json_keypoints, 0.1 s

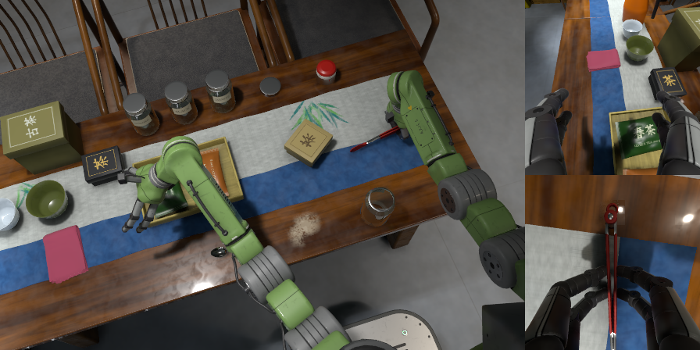R 688 -230 21, 3 -21 -98, -99 -16 0, 8, tips 18 -12 144, 18 12 143, -18 11 143, -18 -12 143. L 627 558 198, 9 67 -74, 99 -13 0, 126, tips 18 71 147, 18 -71 147, -18 -71 147, -18 71 147. Camera 139 299 1275, 39 -6 -92, -29 -96 -6
{"right": {"points": [684.2, -205.8, 138.3, 701.9, -228.3, 20.9, 674.1, -232.7, 20.9], "thumb": [18.4, -12.4, 143.8], "index": [18.4, 11.7, 143.4], "middle": [-18.4, 11.3, 142.8], "ring": [-18.4, -12.1, 143.1]}, "left": {"points": [616.9, 477.9, 287.2, 699.7, 548.3, 198.2, 554.8, 567.3, 198.5], "thumb": [18.4, 71.0, 146.7], "index": [18.4, -71.1, 146.7], "middle": [-18.4, -70.7, 146.8], "ring": [-18.4, 70.7, 146.7]}}

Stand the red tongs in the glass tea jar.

{"right": {"points": [683.9, -205.8, 155.7, 697.5, -228.9, 38.3, 677.8, -232.0, 38.3], "thumb": [18.4, -0.9, 138.3], "index": [18.4, -6.6, 135.0], "middle": [-18.4, -0.2, 138.1], "ring": [-18.4, 1.4, 137.4]}, "left": {"points": [617.0, 477.9, 287.2, 699.5, 548.4, 198.1, 555.2, 567.3, 198.4], "thumb": [18.4, 71.0, 146.8], "index": [18.4, -70.6, 146.6], "middle": [-18.4, -71.0, 146.7], "ring": [-18.4, 71.0, 146.6]}}
